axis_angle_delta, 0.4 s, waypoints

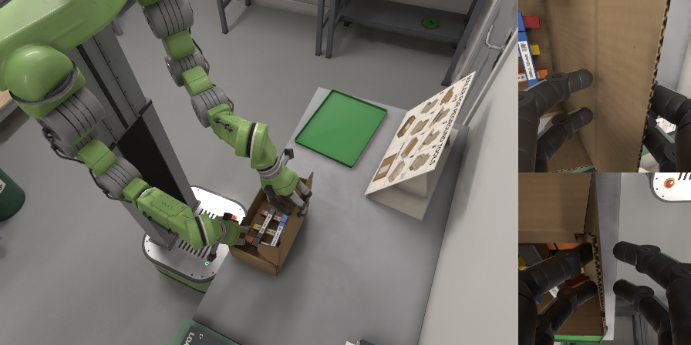R 403 -131 856, 4 47 -88, -100 2 -3, 13, tips 18 -14 147, 18 15 147, -18 15 147, -18 -15 147. L 576 -75 1043, 42 -1 -91, 91 -1 42, 18, tips 19 17 147, 18 -17 147, -18 -18 146, -18 18 146. Base. Camera 755 -497 1900, -31 47 -83, 90 44 -9

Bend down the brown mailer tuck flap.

right position: 0.0 0.0 0.0; rotation: -0.22 -0.96 -0.16 0.1; gripper: 0.5; thumb: 0.0 0.1 -0.1; index: 0.0 -0.8 0.0; middle: 0.0 -0.7 0.0; ring: 0.0 0.5 0.0
left position: -0.5 0.0 -0.5; rotation: -0.02 -1.00 0.00 14.7; gripper: 0.4; thumb: 0.0 -0.8 0.0; index: 0.0 0.8 0.0; middle: 0.0 0.7 0.0; ring: 0.0 -0.7 0.0
